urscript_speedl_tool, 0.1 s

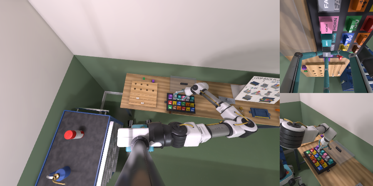R 369 1044 373, -50 87 5, -54 -26 -80, 22, tips 0 -19 199, 17 12 199, -10 6 197. Base. Camera 1112, -1 93 36, 100 1 0

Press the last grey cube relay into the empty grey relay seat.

speedl(in_tool([0.009, -0.006, 0.020, 0.00, 0.00, 0.00]), a=5)
rq_move(245)
set_thumb([0.000, 0.000, 0.000])
set_index([0.000, 0.000, 0.000])
set_middle([0.000, 0.000, 0.000])
set_base([0.000, 0.000, 0.00])
